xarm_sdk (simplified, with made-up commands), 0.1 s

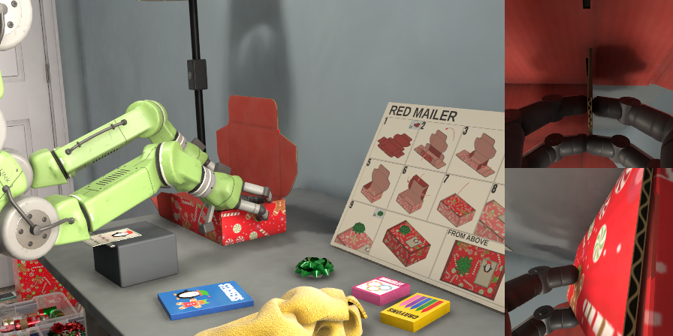R 597 -63 812, 85 11 -52, -25 94 -22, 10, tips 18 -15 131, 18 11 127, -18 -3 125, -18 -15 125. L 620 152 814, 67 -1 -74, 1 100 0, 0, tips 19 8 130, 18 -7 132, -18 -7 130, -18 5 129. Base. Camera -95 -1250 1169, 49 85 -19, 86 -50 -5
right.set_servo_cartesian([597.3, -63.0, 811.8, -157.5, 55.6, -146.2])
right.set_gripper_position(64)
right.move_thumb(18.2, -14.8, 130.6)
right.move_index(18.4, 10.7, 126.9)
right.move_middle(-18.4, -2.8, 124.7)
right.move_ring(-18.4, -15.0, 124.6)
left.set_servo_cartesian([619.6, 151.7, 813.8, 180.0, 42.1, 179.1])
left.set_gripper_position(0)
left.move_thumb(18.5, 8.4, 130.4)
left.move_index(18.4, -7.0, 132.4)
left.move_middle(-18.4, -6.8, 130.3)
left.move_ring(-18.4, 4.9, 129.3)
base.move(0.0, 0.0, 0.0)

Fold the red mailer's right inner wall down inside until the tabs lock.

right.set_servo_cartesian([597.6, -64.3, 801.1, -157.8, 55.6, -146.4])
right.set_gripper_position(90)
right.move_thumb(18.3, -16.6, 130.5)
right.move_index(18.4, 13.3, 126.9)
right.move_middle(-18.4, -0.2, 125.7)
right.move_ring(-18.4, -16.3, 125.7)
left.set_servo_cartesian([621.6, 151.8, 810.8, 179.9, 41.3, 179.0])
left.set_gripper_position(17)
left.move_thumb(18.9, 9.2, 130.2)
left.move_index(18.4, -8.9, 131.8)
left.move_middle(-18.4, -7.8, 129.7)
left.move_ring(-18.4, 5.7, 129.3)
base.move(0.1, 0.0, 0.0)
